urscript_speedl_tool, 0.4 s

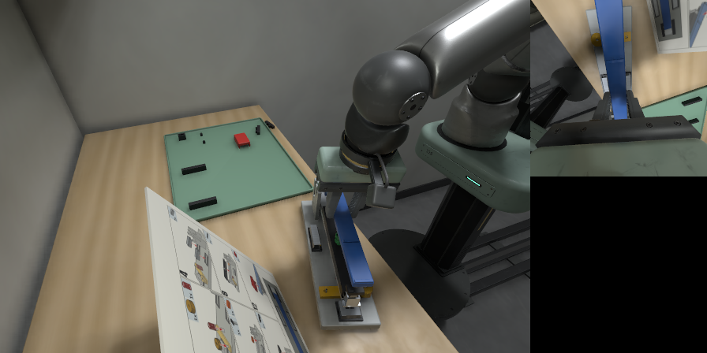R 119 341 339, -6 98 17, -100 -5 -2, 28. Camera 469, -2 62 78, 100 2 0

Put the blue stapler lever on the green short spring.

speedl(in_tool([0.003, -0.002, 0.020, 0.03, -0.01, 0.00]), a=5)
rq_move(210)
